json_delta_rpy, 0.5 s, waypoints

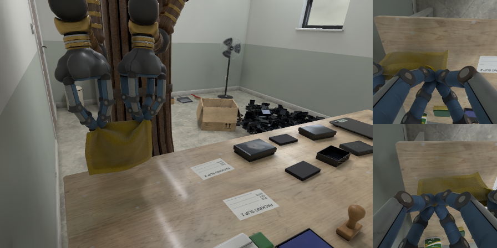R 550 -318 1066, 19 9 -98, 69 70 19, 5, tips 0 -12 178, 13 0 179, -1 12 180, -15 1 178. L 549 -197 1066, 19 -11 -98, -70 68 -21, 1, tips 0 12 177, 11 0 179, 0 -8 179, -15 1 177. Camera 1145 -380 1297, -81 45 -38, 47 88 4

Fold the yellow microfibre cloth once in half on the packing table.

{"right": {"position": {"x": 0.5, "y": 0.3, "z": -0.6}, "grip": 0.00, "thumb": {"thumb_x": 0.0, "thumb_y": 25.3, "thumb_z": -17.1}, "index": {"index_x": -38.0, "index_y": -0.2, "index_z": -29.3}, "middle": {"middle_x": 1.0, "middle_y": -37.3, "middle_z": -29.4}, "ring": {"ring_x": 34.3, "ring_y": -0.3, "ring_z": -24.6}}, "left": {"position": {"x": 0.5, "y": 1.4, "z": -0.7}, "grip": 0.00, "thumb": {"thumb_x": 0.0, "thumb_y": -22.1, "thumb_z": -14.9}, "index": {"index_x": -38.1, "index_y": 0.3, "index_z": -29.0}, "middle": {"middle_x": 0.1, "middle_y": 36.7, "middle_z": -30.1}, "ring": {"ring_x": 32.2, "ring_y": -0.4, "ring_z": -23.0}}}
